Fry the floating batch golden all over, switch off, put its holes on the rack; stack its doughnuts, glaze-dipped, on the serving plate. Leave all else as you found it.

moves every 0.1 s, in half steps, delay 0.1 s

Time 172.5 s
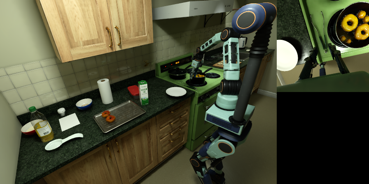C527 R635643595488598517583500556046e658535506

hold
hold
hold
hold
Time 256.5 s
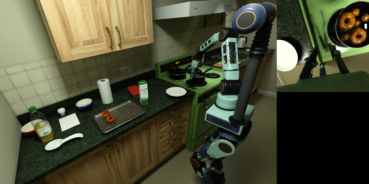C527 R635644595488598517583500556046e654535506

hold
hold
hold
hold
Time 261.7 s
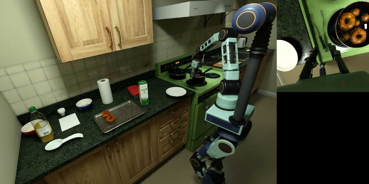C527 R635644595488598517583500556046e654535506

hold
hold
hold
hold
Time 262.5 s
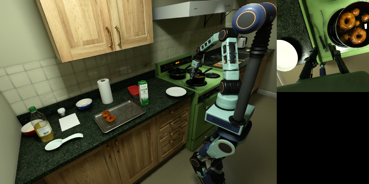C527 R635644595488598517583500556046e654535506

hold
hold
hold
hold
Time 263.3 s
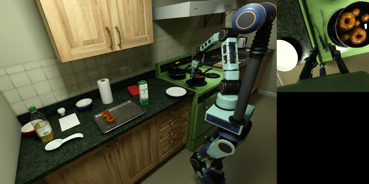C527 R635644595488598517583500556046e654535506

hold
hold
hold
hold
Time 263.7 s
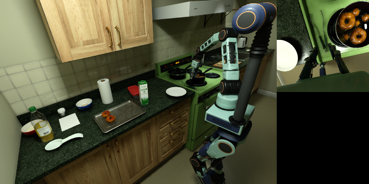C527 R635644595488598517583500556046e654535506

hold
hold
hold
hold
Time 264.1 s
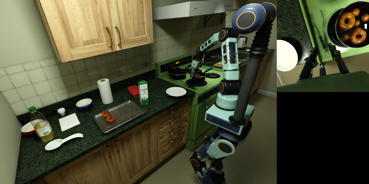C527 R635644595488598517583500556046e654535506

hold
hold
hold
hold
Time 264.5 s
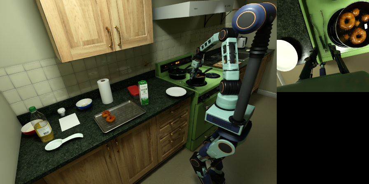C527 R635644595488598517583500556046e654535506

hold
hold
hold
hold
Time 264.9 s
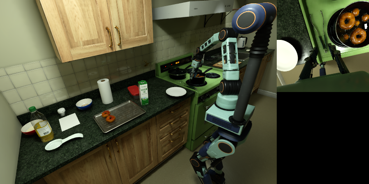C527 R635644595488598517583500556046e654535506

hold
hold
hold
hold
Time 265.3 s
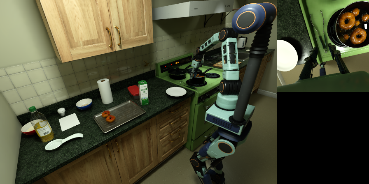C527 R635644595488598517583500556046e654535506

hold
hold
hold
hold
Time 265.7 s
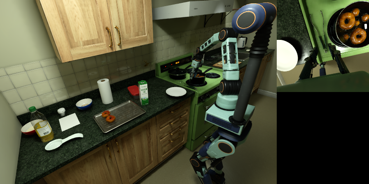C527 R635644595488598517583500556046e654535506

hold
hold
hold
hold
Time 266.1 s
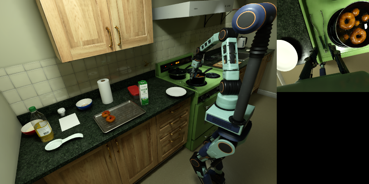C527 R635644595488598517583500556046e654535506

hold
hold
hold
hold
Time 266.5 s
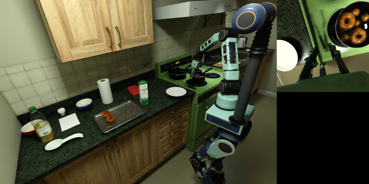C527 R635644595488598517583500556046e654535506

hold
hold
hold
hold
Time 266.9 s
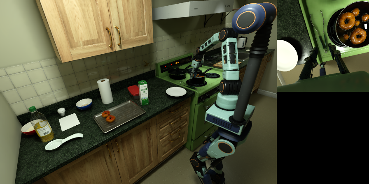C527 R635644595488598517583500556046e654535506

hold
hold
hold
hold
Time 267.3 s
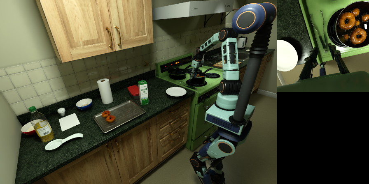C527 R635644595488598517583500556046e654535506

hold
hold
hold
hold
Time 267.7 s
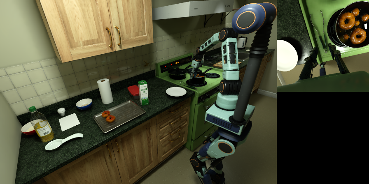C527 R635644595488598517583500556046e654535506

hold
hold
hold
hold
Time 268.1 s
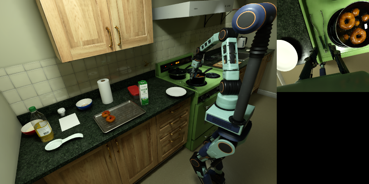C527 R635644595488598517583500556046e654535506

hold
hold
hold
hold
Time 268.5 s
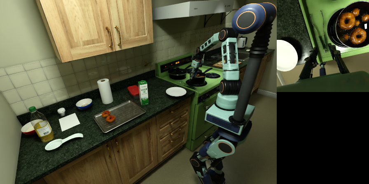C527 R635644595488598517583500556046e654535506

hold
hold
hold
hold
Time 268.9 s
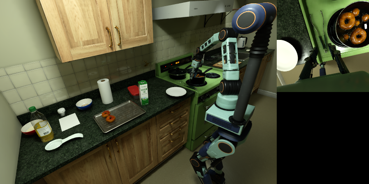C527 R635644595488598517583500556046e654535506

hold
hold
hold
hold
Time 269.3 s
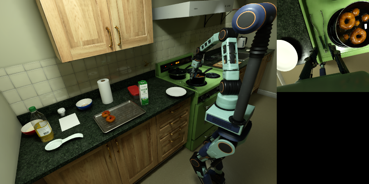C527 R635644595488598517583500556046e654535506

hold
hold
hold
hold
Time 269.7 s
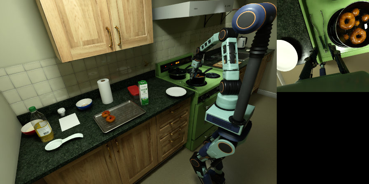C527 R635644595488598517583500556046e654535506

hold
hold
hold
hold
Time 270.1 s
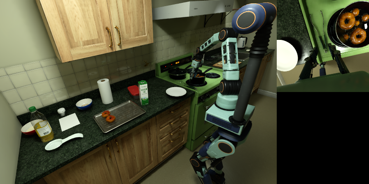C527 R635644595488598517583500556046e654535506

hold
hold
hold
hold
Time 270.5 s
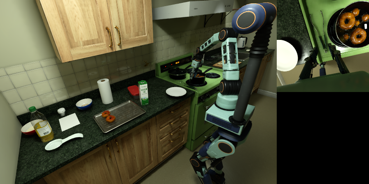C527 R635644595488598517583500556046e654535506

hold
hold
hold
hold
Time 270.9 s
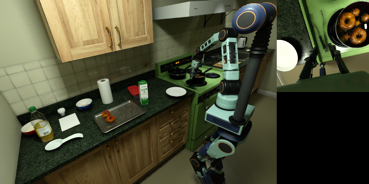C527 R635644595488598517583500556046e654535506

hold
hold
hold
hold
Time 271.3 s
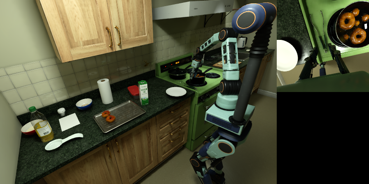C527 R635644595488598517583500556046e654535506

hold
hold
hold
hold
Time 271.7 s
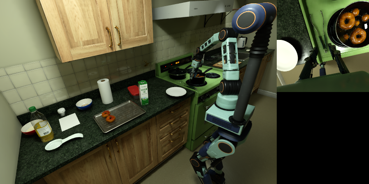C527 R635644595488598517583500556046e654535506

hold
hold
hold
hold
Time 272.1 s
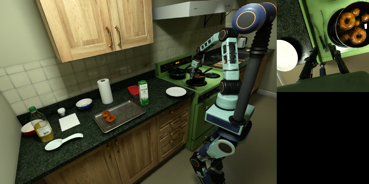C527 R635644595488598517583500556046e654535506

hold
hold
hold
hold
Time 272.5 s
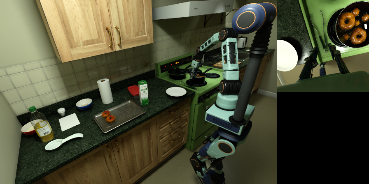C527 R635644595488598517583500556046e654535506

hold
hold
hold
hold
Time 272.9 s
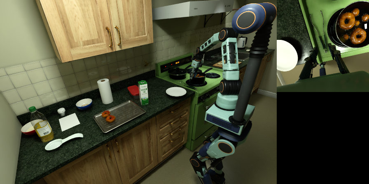C527 R635644595488598517583500556046e654535506

hold
hold
hold
hold
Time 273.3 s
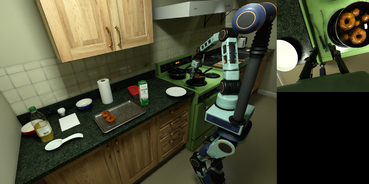C527 R635644595488598517583500556046e654535506

hold
hold
hold
hold
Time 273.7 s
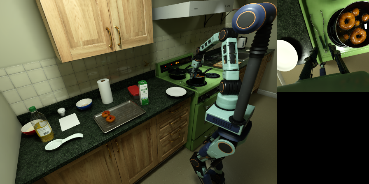C527 R635644595488598517583500556046e654535506

hold
hold
hold
hold
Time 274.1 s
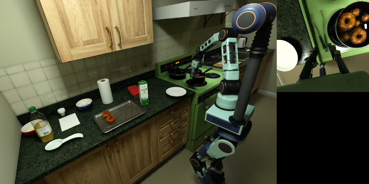C527 R635644595488598517583500556046e654535506

hold
hold
hold
hold
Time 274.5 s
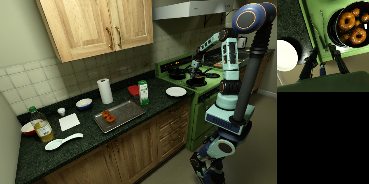C527 R635644595488598517583500556046e654535506

hold
hold
hold
hold
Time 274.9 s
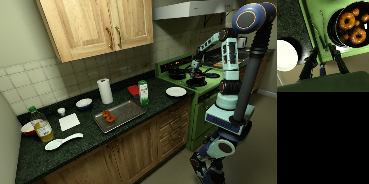C527 R635644595488598517583500556046e654535506

hold
hold
hold
hold
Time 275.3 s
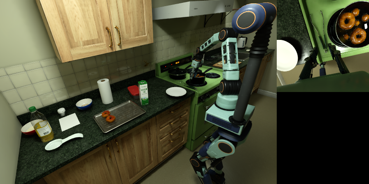C527 R635644595488598517583500556046e654535506

hold
hold
hold
hold
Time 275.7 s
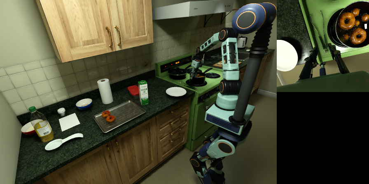C527 R635644595488598517583500556046e654535506

hold
hold
hold
hold
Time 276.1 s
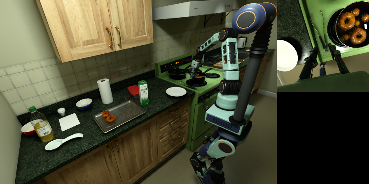C527 R635644595488598517583500556046e654535506

hold
hold
hold
hold
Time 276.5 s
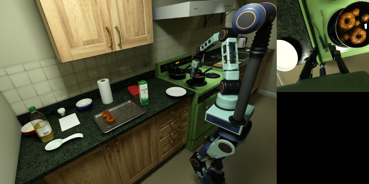C527 R635644595488598517583500556046e654535506

hold
hold
hold
hold
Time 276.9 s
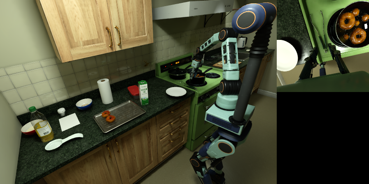C527 R635644595488598517583500556046e654535506

hold
hold
hold
hold
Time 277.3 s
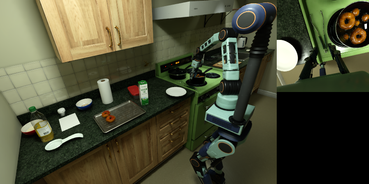C527 R635644595488598517583500556046e654535506

hold
hold
hold
hold
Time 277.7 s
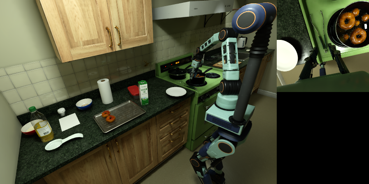C527 R635644595488598517583500556046e654535506

hold
hold
hold
hold
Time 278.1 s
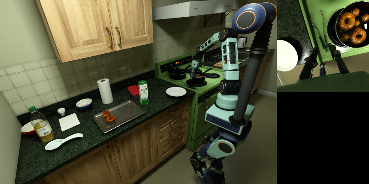C527 R635644595488598517583500556046e654535506

hold
hold
hold
hold
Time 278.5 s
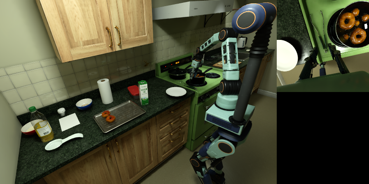C527 R635644595488598517583500556046e654535506

hold
hold
hold
hold
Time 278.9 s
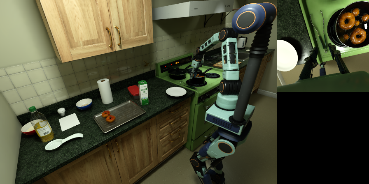C527 R635644595488598517583500556046e654535506

hold
hold
hold
hold
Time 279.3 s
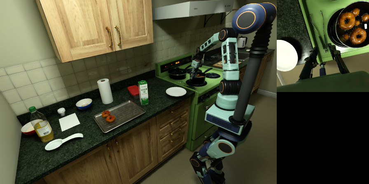C527 R635644595488598517583500556046e654535506

hold
hold
hold
hold
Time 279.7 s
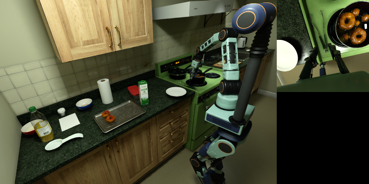C527 R635644595488598517583500556046e654535506

hold
hold
hold
hold
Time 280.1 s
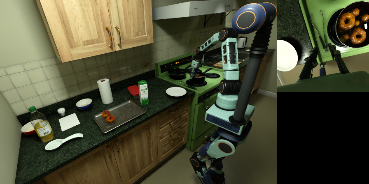C527 R635644595488598517583500556046e654535506

hold
hold
hold
hold
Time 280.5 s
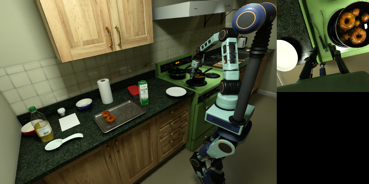C527 R635644595488598517583500556046e654535506

hold
hold
hold
hold
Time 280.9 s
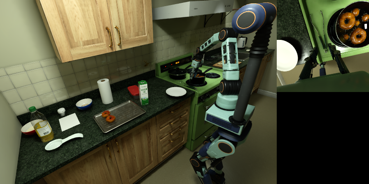C527 R635644595488598517583500556046e654535506

hold
hold
hold
hold
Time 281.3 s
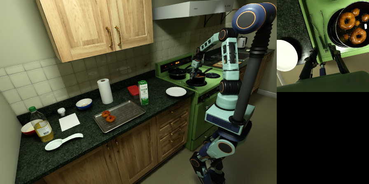C527 R635644595488598517583500556046e654535506

hold
hold
hold
hold
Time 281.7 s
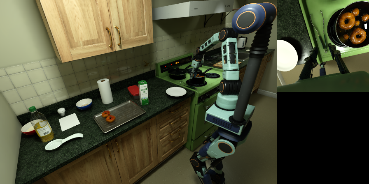C527 R635644595488598517583500556046e654535506

hold
hold
hold
hold
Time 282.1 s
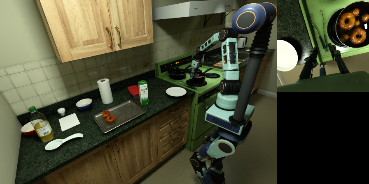C527 R635644595488598517583500556046e654535506

hold
hold
hold
hold
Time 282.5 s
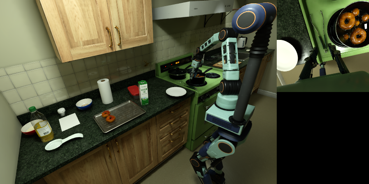C527 R635644595488598517583500556046e654535506

hold
hold
hold
hold
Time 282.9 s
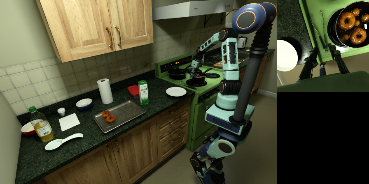C527 R635644595488598517583500556046e654535506

hold
hold
hold
hold
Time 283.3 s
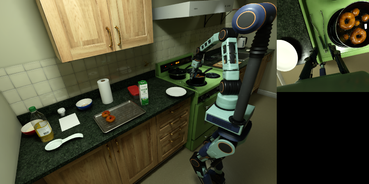C527 R635644595488598517583500556046e654535506

hold
hold
hold
hold
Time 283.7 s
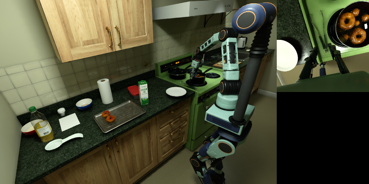C527 R635644595488598517583500556046e654535506

hold
hold
hold
hold
